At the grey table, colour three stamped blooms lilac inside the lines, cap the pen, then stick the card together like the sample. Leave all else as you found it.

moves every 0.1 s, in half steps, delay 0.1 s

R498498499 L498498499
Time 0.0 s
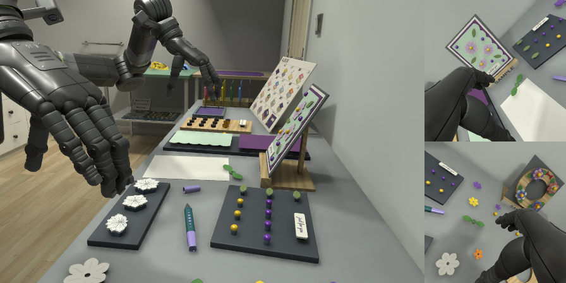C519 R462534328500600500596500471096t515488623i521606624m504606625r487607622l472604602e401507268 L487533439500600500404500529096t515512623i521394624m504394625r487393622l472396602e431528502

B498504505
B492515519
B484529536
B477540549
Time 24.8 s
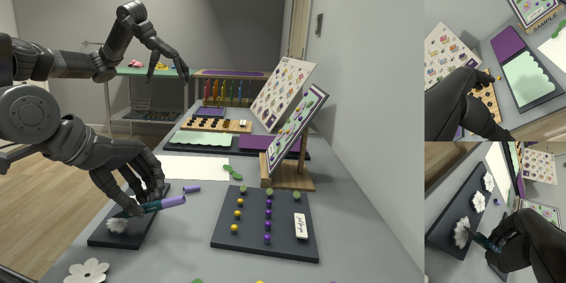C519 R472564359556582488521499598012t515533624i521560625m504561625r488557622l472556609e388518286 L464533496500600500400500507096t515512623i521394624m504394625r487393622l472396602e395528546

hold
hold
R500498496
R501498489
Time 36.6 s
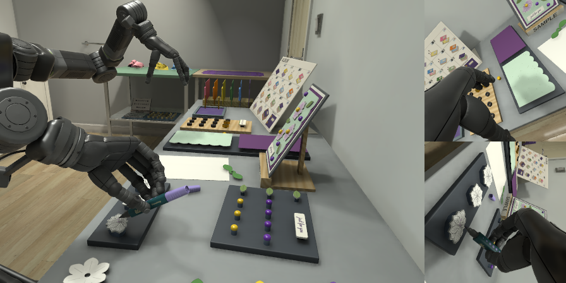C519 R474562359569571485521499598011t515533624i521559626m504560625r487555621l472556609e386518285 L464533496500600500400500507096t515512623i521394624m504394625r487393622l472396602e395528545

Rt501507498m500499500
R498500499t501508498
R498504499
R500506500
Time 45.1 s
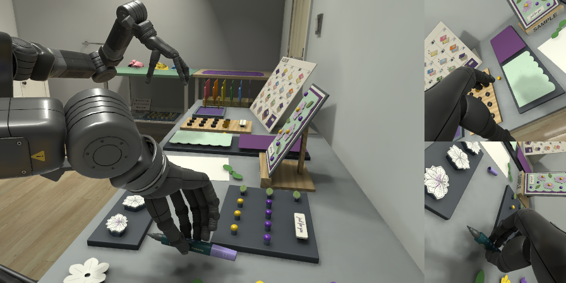C519 R492571345530595492529499596011t515534624i521559626m504560625r487553622l472555609e402518294 L464533496500600500400500507096t515512623i521394624m504394625r487393622l472396602e395528546

R504526497
R501516498
R500510500500500500500
R497508501
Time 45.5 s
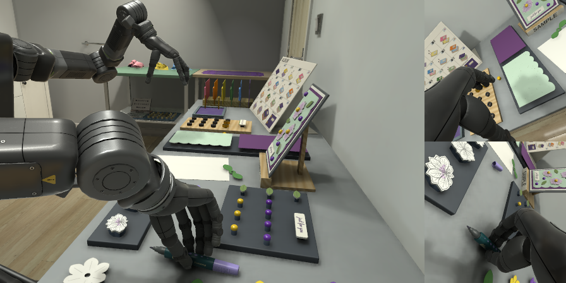C519 R493576345529595492529499596011t515534624i521559626m504560625r487553622l472555609e404520295 L464533496500600500400500507096t515512623i521394624m504394625r487393622l472396602e395528546

R497506501
hold
hold
Rt501504499i500497499m500500501
Rt500501500i500500501m500500501
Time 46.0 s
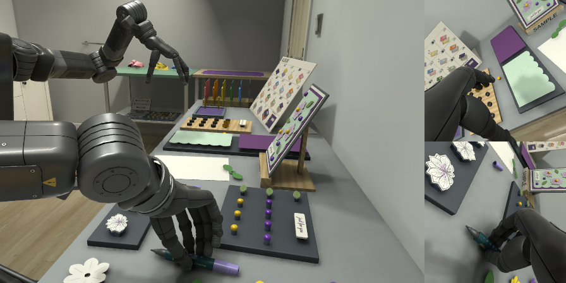C519 R493576345530595492529499596011t515533624i521559626m504560626r487552621l472555609e404520295 L464533496500600500400500507096t515512623i521394624m504394625r487393622l472396602e395528545

Rt500499500i500501500m500501500r500501500l500501500
Rt500498500i500502500m500502499r500502500l500502500
Ri500504499m500503499r500503500l500503500
Rt500498500i500504500m500504500r500504500l500504500
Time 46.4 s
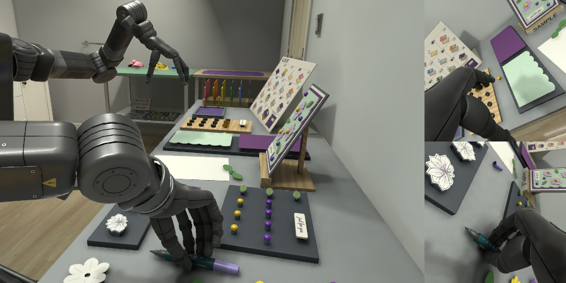C519 R493576345529595492529499596015t515531625i521559625m504562625r487554621l472557609e404520295 L464533496500600500400500507096t515512623i521394624m504394625r487393622l472396602e395528545

Rt500496499i500509500m500505500r500508500l500507500
Rt500497500i500510501r500511500l500507500
Ri500510501l500508500
Ri500507501l500506500
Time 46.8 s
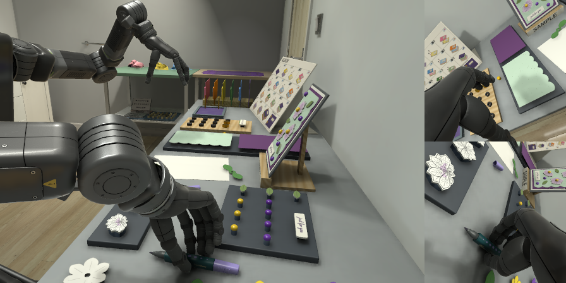C519 R493576345529595492529499596024t515527624i521566625m504566625r487565621l472565609e404520295 L464533496500600500400500507096t515512623i521394624m504394625r487393622l472396602e395528545

Ri500506501
Ri501504501r500501500
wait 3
Ri501502501
R498502499501500503500
R498502499502500505500i500501501
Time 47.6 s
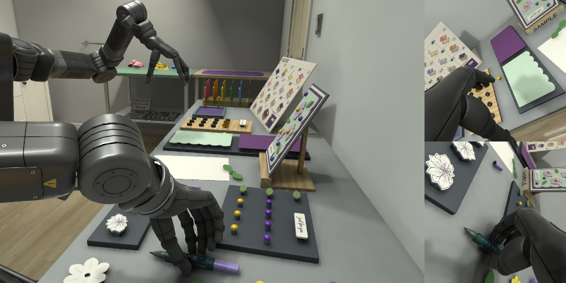C519 R493576345529595492529499596025t515527625i521568625m504567625r487567621l472569609e404520295 L464533496500600500400500507096t515512623i521394624m504394625r487393622l472396602e395528545

R498502499504498513500i500501501
R501500498507498522500
R501500498510500528500
R501498498511500531500i501500500
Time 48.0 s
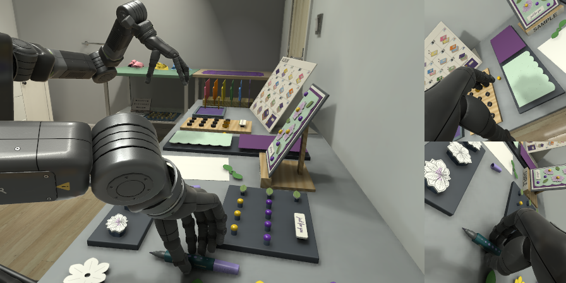C519 R493576345516599497529498596025t515527625i521568626m504567625r487567621l472569609e408521299 L464533496500600500400500507096t515512623i521394624m504394625r487393622l472396602e395528546

R501498498511500531500
R504496497512500529500i500499500
R504496497511500526500i499498499
R501496498510500521500
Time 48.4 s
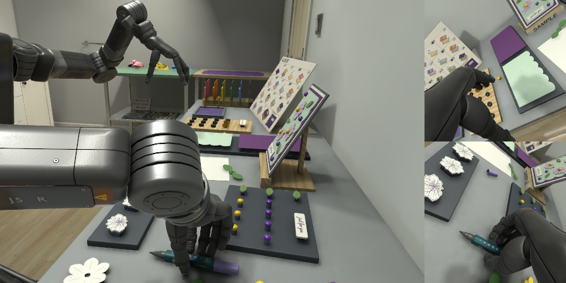C519 R493576345496600506529496595025t515527625i521567626m504567625r487567621l472569609e415523306 L464533496500600500400500507096t515512623i521394624m504394625r487393622l472396602e395528546

R500496500506500514500
hold
hold
hold
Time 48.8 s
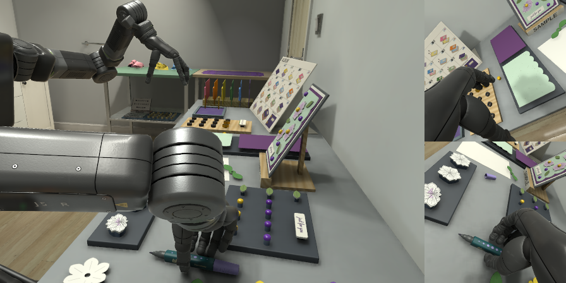C519 R493576345489599509530495595024t515527625i521566625m504567625r487567621l472569609e418523309 L464533496500600500400500507096t515512623i521394624m504394625r487393622l472396602e395528546

R499500497500496500500
R501504498500494500500
R502506501500494500500
R503506499500494500500
hold
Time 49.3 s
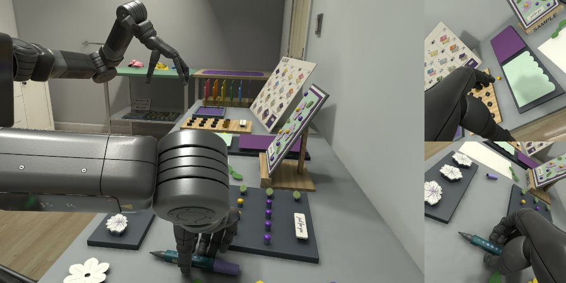C519 R493576345489599508526495597024t517527625i521566625m504567625r487567621l472569609e420524312 L464533496500600500400500507096t515512623i521394624m504394625r487393622l472396602e395528546

hold
Rt497500499
hold
hold
hold
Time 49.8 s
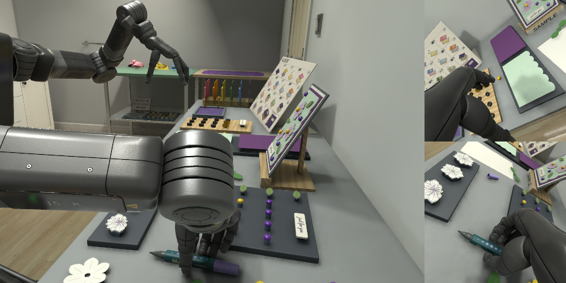C519 R494576345489599508525495597024t516527624i521566625m504566625r487567621l472569609e420524313 L464533496500600500400500507096t515512623i521394624m504394625r487393622l472396602e395528545

Rt499506499i500497499m500499500r500495500l500495500
R498502499t501517496i500492498m500496499
Rt502527491i500486496m500493498
Rt503527488i500486495m500492497r500497500l500498500
Rt502523490i499484495m500493498r501495499l500498500
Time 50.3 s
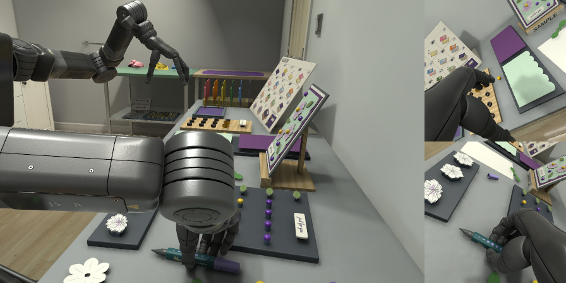C519 R494577345489599508525495597010t516538622i521563624m504563624r487563621l472564609e420524313 L464533496500600500400500507096t515512623i521394624m504394625r487393622l472396602e395528546

Ri499483494m500493498
Rt501518492i499484494r501495498l501498500
Rt502520491i499484494
Rt502522490i499483494
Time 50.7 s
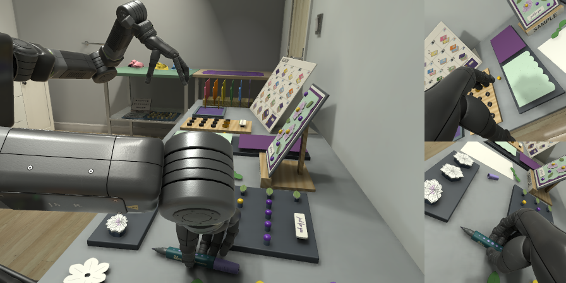C519 R494577345489599508525495597009t516538622i521562624m504562624r488561621l472562609e420524313 L464533496500600500400500507096t515512623i521394624m504394625r487393622l472396602e395528546

Rt502524489i499482494m501493498l500498500
Rr500497499
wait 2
R496498498t501522491i500484494m500494498
R496492498499500497500t501521491e497488496
